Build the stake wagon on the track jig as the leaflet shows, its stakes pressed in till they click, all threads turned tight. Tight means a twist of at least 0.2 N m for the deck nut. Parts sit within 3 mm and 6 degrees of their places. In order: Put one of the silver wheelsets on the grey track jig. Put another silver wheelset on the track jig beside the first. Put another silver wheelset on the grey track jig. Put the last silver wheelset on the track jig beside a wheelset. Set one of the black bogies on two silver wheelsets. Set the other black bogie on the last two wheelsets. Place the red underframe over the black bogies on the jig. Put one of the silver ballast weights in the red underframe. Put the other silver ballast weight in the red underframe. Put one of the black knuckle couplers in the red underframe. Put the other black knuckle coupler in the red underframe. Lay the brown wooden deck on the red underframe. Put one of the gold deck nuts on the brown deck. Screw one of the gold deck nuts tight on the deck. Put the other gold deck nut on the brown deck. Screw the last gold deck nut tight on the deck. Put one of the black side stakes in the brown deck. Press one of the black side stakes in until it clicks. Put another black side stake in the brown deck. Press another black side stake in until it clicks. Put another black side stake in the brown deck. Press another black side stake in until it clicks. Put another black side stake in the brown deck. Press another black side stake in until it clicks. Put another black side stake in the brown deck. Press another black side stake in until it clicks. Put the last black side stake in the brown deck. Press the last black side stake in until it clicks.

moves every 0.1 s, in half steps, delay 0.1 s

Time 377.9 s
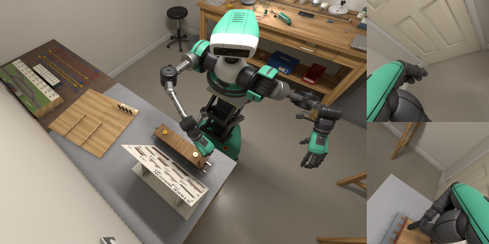C556 R522710342501600500577500437000t515540624i517550625m506545563r490542556l478542551e472663434 L634698333500600500525500597096t515512623i521394624m504394625r487393622l472396602e670702417

R482476512500504500500t501496500i499506500m500498507r500499503l501499503
R458474529500512500500t500489500i498515501m500499507r500498508l501498504e462476540
R431482547500518500500t500490500i498517501m500500506r500499505e443474560
R406490564500524500500i499511499m500500506l501498504e430478583
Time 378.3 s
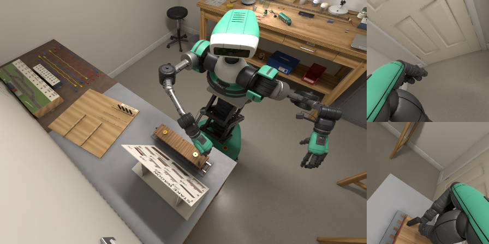C556 R519706345500600500575500434000t515536624i516554626m506543569r490541560l479541554e469661437 L634699333500600500525500597096t515512623i521394624m504394625r487393622l472396602e670702417

R393496572501528498500m500499503r500500502e429490594
R388498576501530498500m500500502l500499502e435492603
R388502576501530498500r500500502l500500502e445492606
R388500576502530501500r500500502
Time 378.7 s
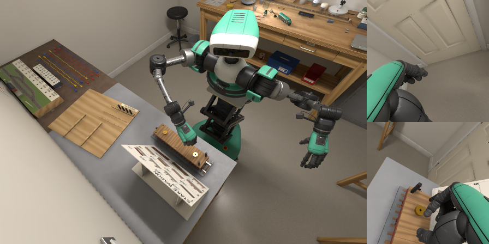C556 R499705358501600499562499421011t515528624i515565625m506543574r490541564l479539558e455658456 L633698333500600500525500597096t515512623i521394624m504394625r487393622l472396602e670702417

R388500576502530501500
R388500576502530501500
R387500574501530498500e480508598
R387500574501530498500e488506594
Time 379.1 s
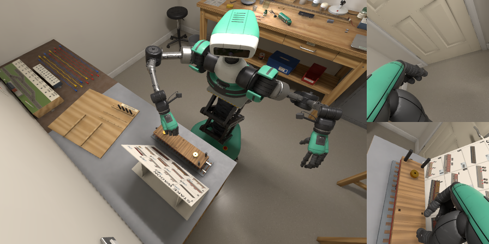C556 R476705373501600499544499410011t515528624i515565625m506544574r490541566l479539559e447658477 L634699333500600500525500597096t515512623i521394624m504394625r487393622l472396602e670702417

R388500576502528501500e494506589
R390500577502528501500e499512582
R390498574502530501500e504514578
R388500576502530501500e507516571
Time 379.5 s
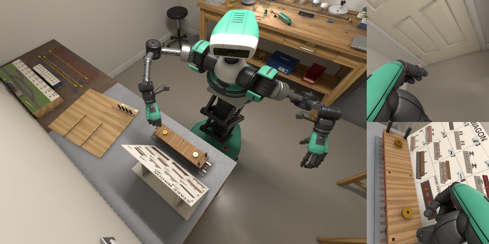C556 R454705388501600499525499403011t515528624i515565625m506544574r490541566l479539559e445660495 L634699333500600500525500597096t515512623i521394624m504394625r487393622l472396602e670702416

R388500576502530501500e508514565
R388500576500530500500e510514556
R390500574500530500500e512514550
R388500573500530500500e510512541
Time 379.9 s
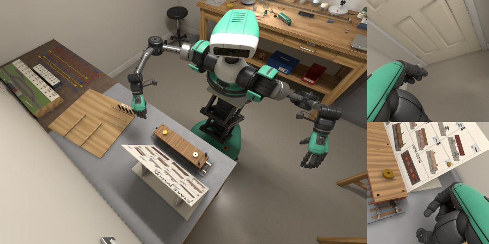C556 R434705401501600499507499400011t515528624i515565625m506544574r490541566l479539559e447663509 L634698333500600500525500597096t515512623i521394624m504394625r487393622l472396602e670702417

R388502576502530501500
R388506576502530501500
R390510574502530501500
R390516574500530500500
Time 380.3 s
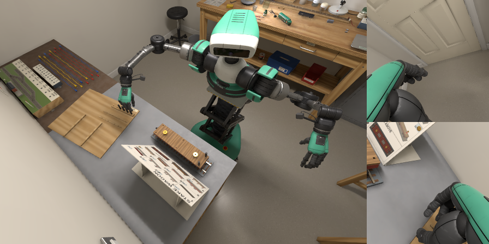C556 R409706417501600498483499401011t515528624i515565625m506544574r490541566l479539559e449666516 L634698333500600500525500597096t515512623i521394624m504394625r487393622l472396602e670702417

R392524573500528500500
R395536573502528501500
R401546568502526501500
R422554553500522503500e494504491
